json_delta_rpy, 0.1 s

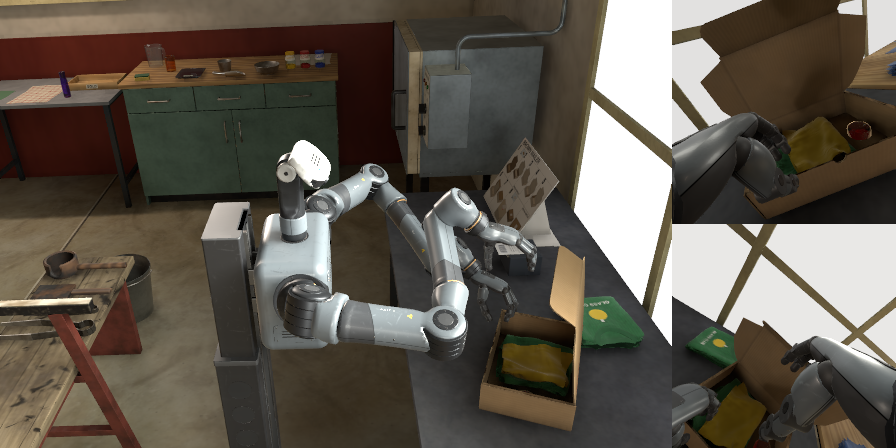R 587 35 340, 22 -3 -97, 96 -16 22, 85, tips 17 -4 124, 28 98 125, 6 97 124, -17 97 121. L 592 102 119, 12 -37 -92, -93 28 -23, 30, tips 17 -23 123, 26 -70 124, 6 -70 124, -15 -70 121. Base. Camera 191 -1305 1210, -3 87 -48, 100 1 -4

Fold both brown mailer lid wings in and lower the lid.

{"right": {"grip": 0.88}, "left": {"position": {"x": 0.9, "y": 0.5, "z": -3.0}}}
